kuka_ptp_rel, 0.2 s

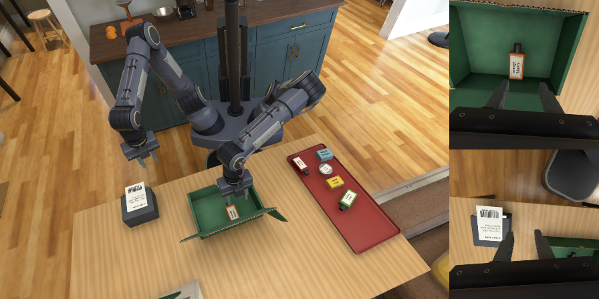R joints -12 10 -19 94 -17 76 -33, 414 -321 212, -2 0 -100, -49 87 1, 35. L joints -14 50 29 76 -47 73 74, 530 -9 124, 13 5 -99, -34 94 0, 52. Torso joints 428. Base. Camera 915 -4 901, -62 -5 -78, 0 100 -6

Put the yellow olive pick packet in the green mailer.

R: PTP_REL {A1 0.04, A2 0.03, A3 -0.02, A4 -0.02, A5 0.03, A6 -0.02, A7 -0.06}
L: PTP_REL {A1 5.79, A2 -7.49, A3 0.51, A4 9.67, A5 2.19, A6 -2.94, A7 -2.11}
L: GRIP(76.7)
